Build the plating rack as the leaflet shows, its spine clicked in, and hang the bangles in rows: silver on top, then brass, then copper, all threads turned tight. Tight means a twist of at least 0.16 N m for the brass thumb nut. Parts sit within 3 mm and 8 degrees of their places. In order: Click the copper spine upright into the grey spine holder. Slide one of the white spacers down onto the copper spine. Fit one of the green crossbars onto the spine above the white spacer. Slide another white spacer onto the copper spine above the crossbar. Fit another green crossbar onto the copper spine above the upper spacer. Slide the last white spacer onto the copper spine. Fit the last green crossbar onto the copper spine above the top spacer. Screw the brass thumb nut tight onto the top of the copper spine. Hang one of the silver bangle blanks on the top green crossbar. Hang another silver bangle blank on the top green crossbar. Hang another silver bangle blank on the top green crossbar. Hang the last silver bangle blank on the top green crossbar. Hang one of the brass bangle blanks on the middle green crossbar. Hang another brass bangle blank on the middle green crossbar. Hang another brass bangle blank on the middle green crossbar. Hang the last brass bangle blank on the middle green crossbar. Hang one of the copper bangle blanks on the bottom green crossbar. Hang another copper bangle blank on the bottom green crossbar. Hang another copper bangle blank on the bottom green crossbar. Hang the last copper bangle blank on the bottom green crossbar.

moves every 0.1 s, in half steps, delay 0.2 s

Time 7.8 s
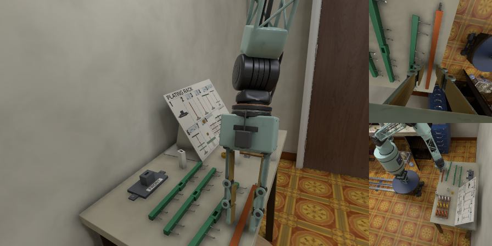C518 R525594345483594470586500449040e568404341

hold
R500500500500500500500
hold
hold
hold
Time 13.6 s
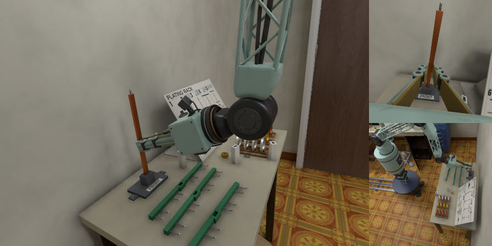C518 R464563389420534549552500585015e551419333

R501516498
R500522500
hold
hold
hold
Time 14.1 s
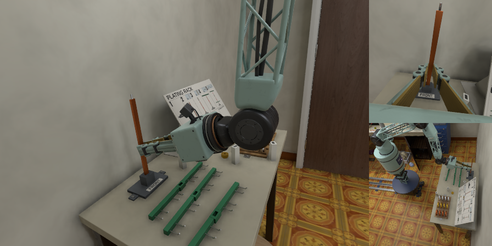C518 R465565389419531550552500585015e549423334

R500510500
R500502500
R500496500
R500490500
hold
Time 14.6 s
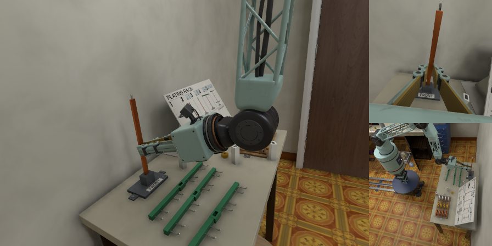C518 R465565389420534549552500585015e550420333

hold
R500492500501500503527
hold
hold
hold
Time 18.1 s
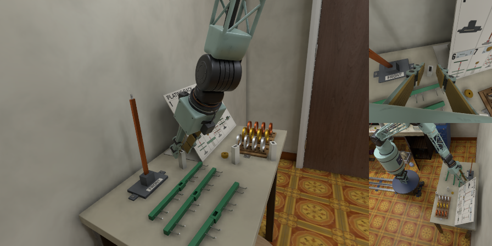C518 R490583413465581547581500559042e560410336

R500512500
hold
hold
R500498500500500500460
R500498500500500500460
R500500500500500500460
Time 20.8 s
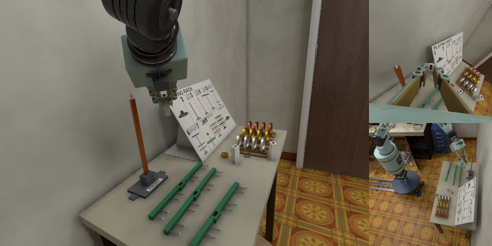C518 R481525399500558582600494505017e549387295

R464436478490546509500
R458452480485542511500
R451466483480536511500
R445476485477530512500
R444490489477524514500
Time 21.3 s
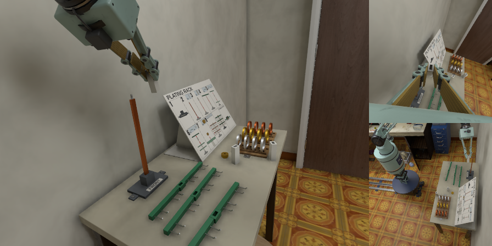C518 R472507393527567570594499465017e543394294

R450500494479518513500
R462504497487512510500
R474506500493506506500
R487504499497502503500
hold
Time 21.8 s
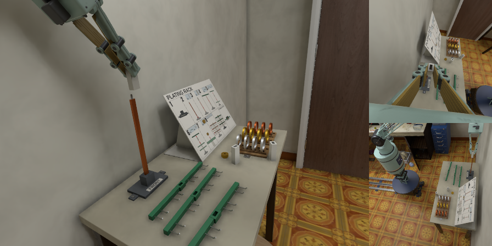C518 R460505391531580551585500448017e537408300

hold
hold
hold
hold
hold
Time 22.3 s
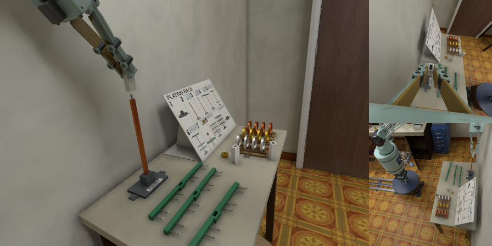C518 R459505391531581550585500448017e537408300

hold
R498510499
R496520498502500501500
R496526498
R498524499
R500520500500500500500
R502518501
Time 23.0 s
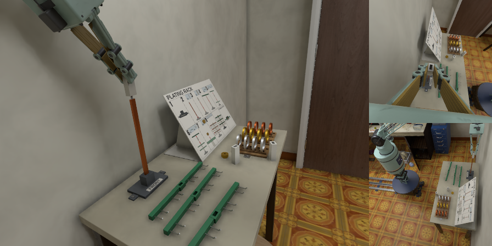C518 R458510391531581551585501448017e536410300

R500514500
R500510500
R500508500
hold
hold
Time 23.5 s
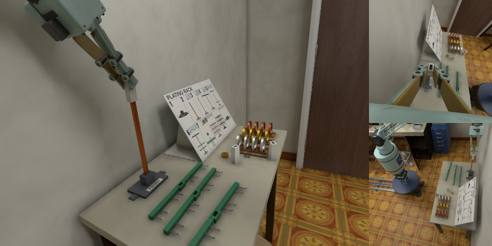C518 R458513390531581550585500447017e535411300

R499516502
R499536502
R499562502
R502576501
R502590501
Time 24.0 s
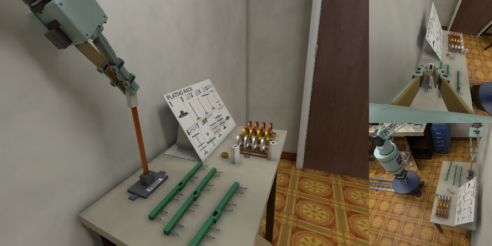C518 R458522391531581550585500447017e534414301

R500592500
R499592502
R501594503
R501592503
R501592503
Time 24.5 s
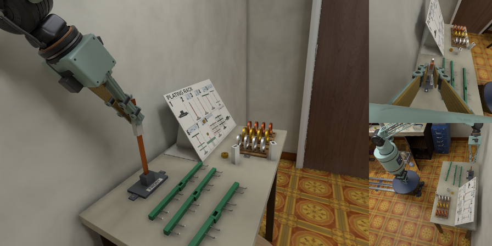C518 R458544391531581550585500447017e529426303

R501592503
R501592503
R501584503
R501570503
R501548503
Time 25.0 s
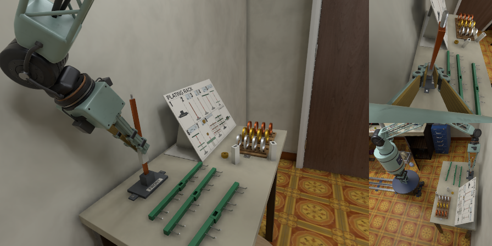C518 R458568391531581550585500447017e525440305

R501530503
hold
R501504503
hold
hold
R501504503500500500518
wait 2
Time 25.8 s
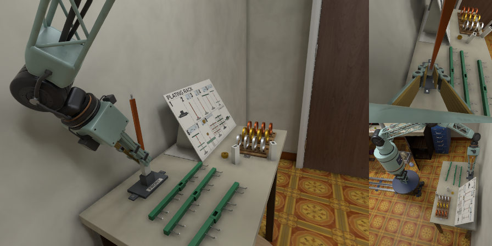C518 R458575391531581550585500447017e523445306

hold
hold
hold
hold
hold
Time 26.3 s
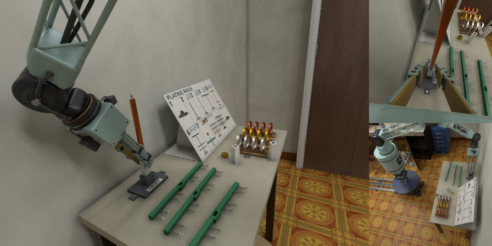C518 R458575391531581550585500447035e523445306

R491488485
R485474470
R487464455
R500466448497500501500
R526474444494500504500
R553484447489502504503
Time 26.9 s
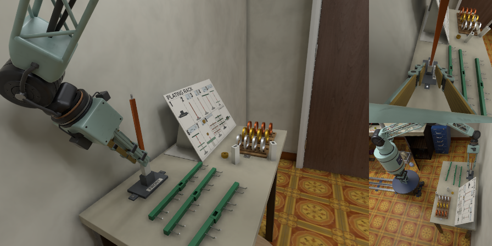C518 R456569382530581550585501448035e523438301

R571504461487502505500
R579522477482502506505
R581536500482502507500
R576548520481504509500
R567558537482504507500
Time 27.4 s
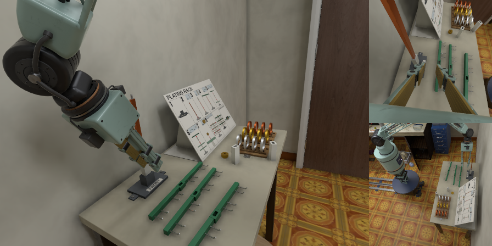C518 R472570374525586544586502448040e532417301

R554556547482502506500
R536544537487502505500
R521528527492502503500
R509512510
R503506503497500501500
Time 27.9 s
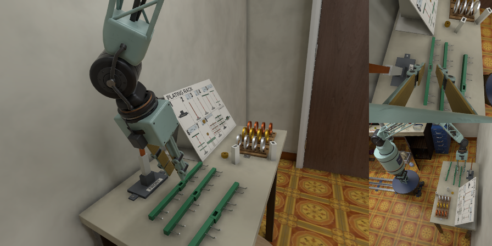C518 R486583383520592533585500447040e538419315

hold
hold
R500514500
R500528500
R500540500500498500500
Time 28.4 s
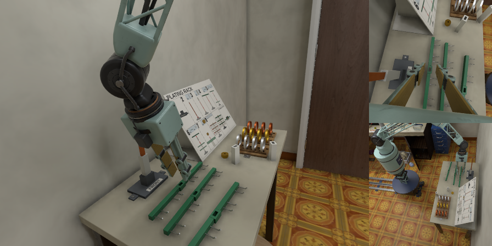C518 R487585383520593531585500447040e538420316

R501540498
R501530498
R498522499
R498508499
R500502500
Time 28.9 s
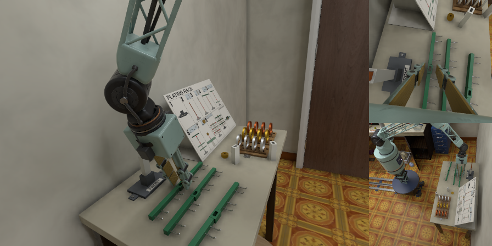C518 R487594383520593531585499447040e536426317

R500500500502500501503
R500500500500500500460
hold
hold
hold
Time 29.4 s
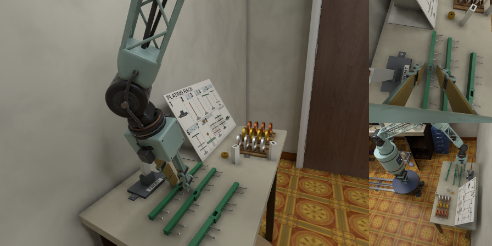C518 R487594383520593532585500447029e536426317

hold
hold
hold
hold
R500482500
R499458502
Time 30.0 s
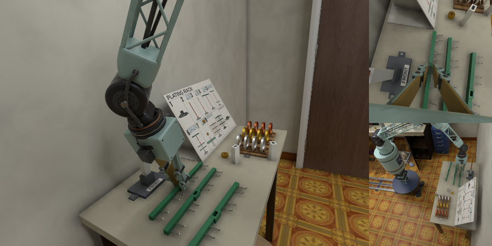C518 R487594383520593532585500447017e536426317

R495426502
R492406503
R487386505
R484376506
R482372507
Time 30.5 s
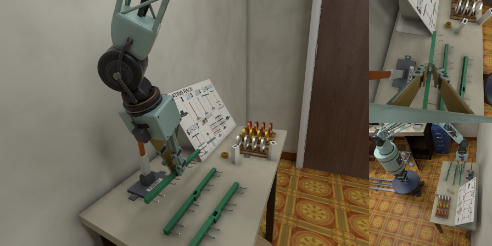C518 R485574384519593532585501448017e541412314

R479368508
R478368510
R478368510
R476372511
R471376512
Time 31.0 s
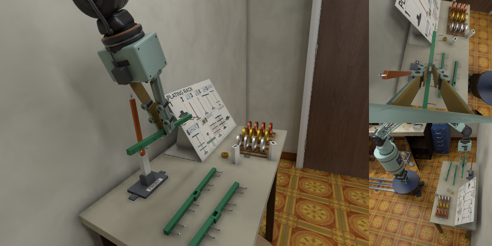C518 R480539386519593531585500448017e549397309

R459396519
R447422523
R446456525
R455480518
R476496511
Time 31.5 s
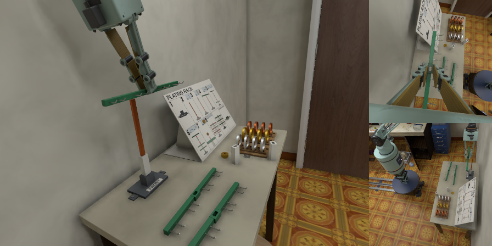C518 R468514391520593530585499447017e548397309

hold
hold
R498500499
hold
hold
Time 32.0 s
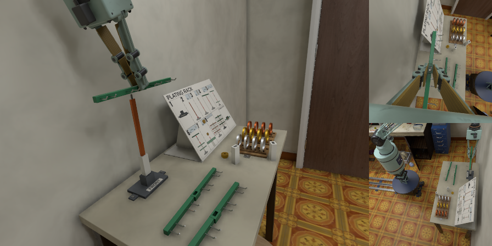C518 R465514392520593532585500447017e546400309

hold
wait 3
R488502497
R476504496
R469510496
R469512496
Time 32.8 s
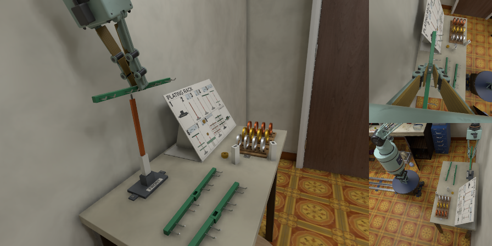C518 R464514392520593531585500447017e545402309

R479514498
R492518499
R500520500
R500516500
R500512500
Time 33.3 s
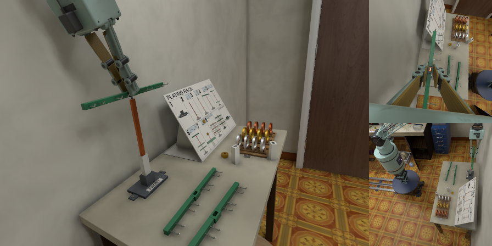C518 R459519391520593532585499447017e541408309

R500510500
hold
hold
hold
R500516500
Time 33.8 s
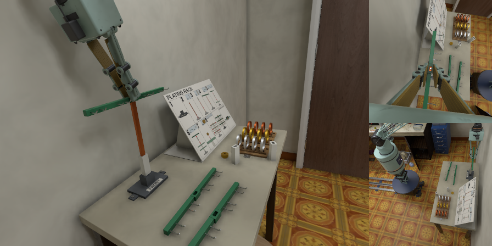C518 R458521391520593531585500447017e541409309

R500538500
R500566500
R502582501
R500590500
R500592500
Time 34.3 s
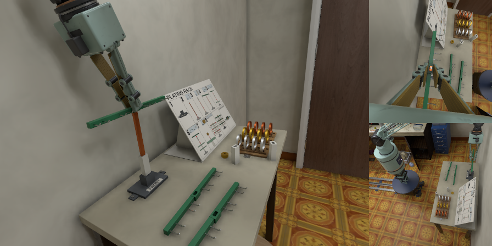C518 R459536391520593531585499447017e538414311

R499594502
R502592501
R502584501
R500570500
R500550500
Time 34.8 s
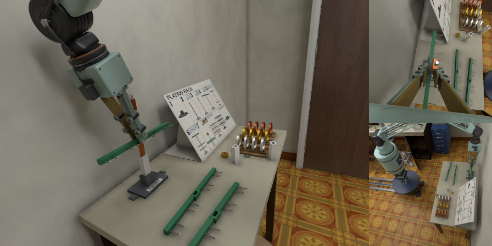C518 R459558391521593531585499447017e534427313

R500530500
R502512501
hold
hold
R499504502500500500518
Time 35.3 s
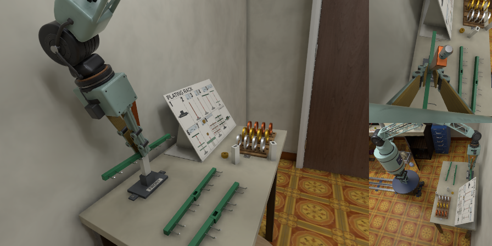C518 R459565391520593532585500447017e532430314

hold
hold
R502502501
hold
R500498500
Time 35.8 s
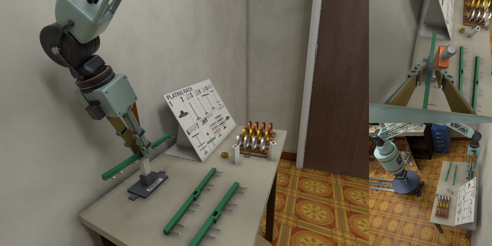C518 R459566391520593532585500447036e532431314

hold
hold
R503482503
R507464509
R517448527
R528442542
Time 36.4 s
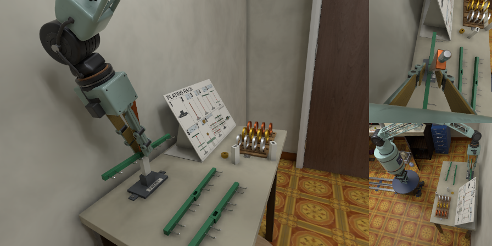C518 R459562392520593532585500447036e534428314

R531422544501504498500
R528402531501508498500
R525394517501510498500
R530396511502512496500
R541422507502514494500
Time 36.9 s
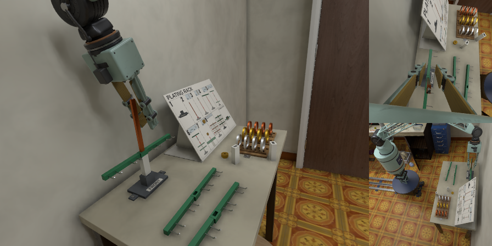C518 R467540401521593532583501444036e541415317

R555462508502514494503
R577510513502514494500
R593540516502514496500
R603564518502514496500
R606574517502514496500
